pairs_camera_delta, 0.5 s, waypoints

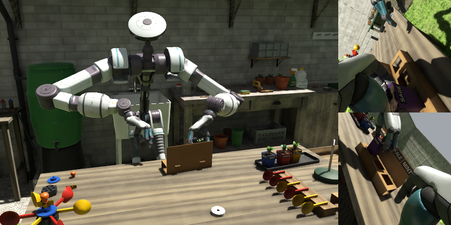R -140 180 1497, 6 99 -11, 79 -11 -61, 38, tips 21 18 153, 22 98 154, 8 54 93. L 166 184 1448, 14 97 -19, 94 -7 33, 49, tips 21 -22 153, 30 -90 154, 6 -92 155. Base. Camera 1502, -1 -96 -28

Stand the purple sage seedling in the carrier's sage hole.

R: position x=+0 y=+0 z=+0 rotation rx=+0.1 ry=+0.0 rz=+0.2 grip=-1 thumb thumb_x=+0 thumb_y=+1 thumb_z=+0 index index_x=+0 index_y=+0 index_z=+0 middle middle_x=+1 middle_y=+0 middle_z=+0 | L: position x=+0 y=+34 z=+10 rotation rx=+0.1 ry=+0.1 rz=-0.1 grip=-14 thumb thumb_x=+1 thumb_y=-9 thumb_z=-1 index index_x=-1 index_y=+5 index_z=+0 middle middle_x=+0 middle_y=+3 middle_z=+0 | base forward=+0 left=+0 turn_left=+0.0
